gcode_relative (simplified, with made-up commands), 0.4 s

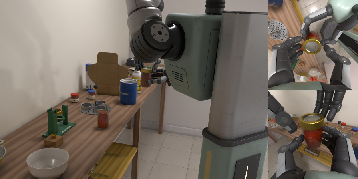R 454 -7 225, 30 93 -20, 95 -31 0, 47, tips 0 -33 144, 23 32 147, 0 32 147, -23 32 146. L 453 0 282, 1 3 -100, -94 -34 -2, 65, tips 0 40 144, 23 -40 146, 0 -43 146, -23 -38 146. Base. Camera -691 735 590, 83 -48 -29, -49 -87 4

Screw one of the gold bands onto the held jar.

T1 G91 G1 X0.0 Y0.0 Z0.0 A0.0 B0.0 C0.0 S32.3
T2 G91 G1 X1.4 Y0.3 Z-0.9 A0.2 B0.1 C18.0 S60.2
T2 M100 (middle) 0.0 3.7 -0.3
T2 M100 (ring) 0.0 0.0 1.0
